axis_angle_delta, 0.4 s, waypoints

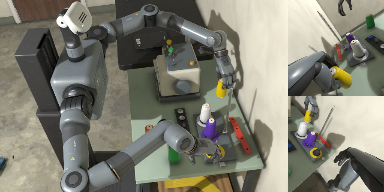R 538 -318 175, 0 0 -100, 92 38 0, 56, tips 17 10 123, 27 83 125, 6 83 125, -16 83 121. L 680 154 123, 0 0 -100, -38 93 0, 36, tips 14 -21 123, 26 -73 125, 6 -74 125, -14 -66 120. Camera 430 -995 1184, -9 71 -70, 100 4 -8

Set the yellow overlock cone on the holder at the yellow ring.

right position: 0.0 0.0 0.0; gripper: 5.6; thumb: -0.1 0.0 0.0; index: 0.1 0.0 0.0; middle: 0.0 0.0 0.0; ring: 0.0 0.0 0.0
left position: -4.2 -5.8 7.0; rotation: -0.16 0.21 0.96 1.5; gripper: 2.2; thumb: 0.7 -2.1 -0.5; index: -0.1 1.6 -0.3; middle: 0.0 1.1 -0.3; ring: 0.0 0.0 0.0
